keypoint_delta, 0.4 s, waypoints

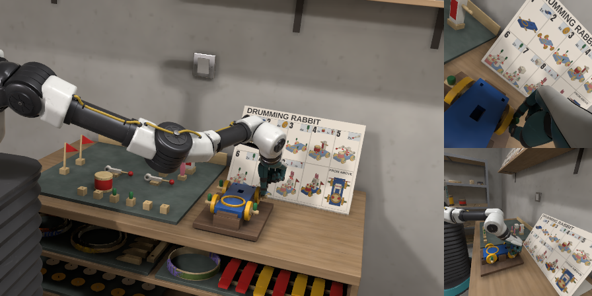R 184 604 1432, 0 100 -1, 28 1 96, 1, tips 15 35 124, 16 59 125, 7 44 72, -10 40 64, -21 39 58. Base. Camera 690, 3 32 95, 100 -9 0

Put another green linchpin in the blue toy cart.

R500500500499500495502500504t500497500i500503500m500500500r500500500l500500500 B500500500
